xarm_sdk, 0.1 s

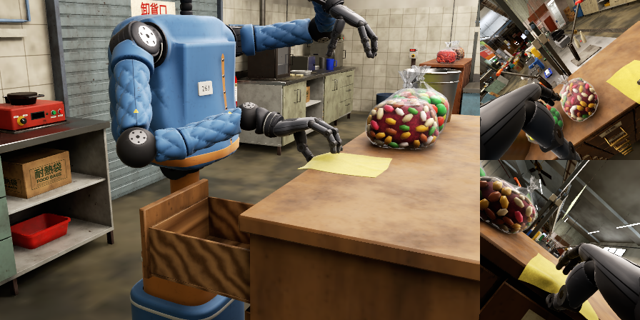R 549 -169 1042, 65 0 -76, 76 0 65, 50, tips 17 13 124, 26 79 125, 6 80 125, -16 80 121. L 515 107 1273, 0 0 -100, -100 0 0, 96, tips 17 13 122, 29 -106 123, 6 -107 125, -18 -107 121. Camera 919 -1270 1328, -47 85 -25, 88 48 -1
right.set_servo_cartesian([549.1, -169.2, 1042.3, 139.7, 0.2, 90.1])
right.set_gripper_position(443)
right.move_thumb(17.3, 13.0, 123.9)
right.move_index(26.5, 79.1, 124.7)
right.move_middle(5.6, 80.0, 124.6)
right.move_ring(-15.5, 79.9, 121.2)
left.set_servo_cartesian([514.8, 107.1, 1273.2, 179.9, 0.1, -90.0])
left.set_gripper_position(850)
left.move_thumb(16.9, 12.6, 122.0)
left.move_index(29.1, -106.0, 123.5)
left.move_middle(5.6, -106.9, 124.6)
left.move_ring(-18.0, -107.0, 121.0)

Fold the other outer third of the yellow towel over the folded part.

right.set_servo_cartesian([546.3, -170.1, 1048.9, 139.8, 0.1, 90.1])
right.set_gripper_position(378)
right.move_thumb(16.3, 17.0, 123.9)
right.move_index(26.5, 74.1, 124.7)
right.move_middle(5.6, 75.0, 124.6)
right.move_ring(-15.5, 74.9, 121.2)
left.set_servo_cartesian([514.7, 107.0, 1273.2, 179.9, 0.1, -90.0])
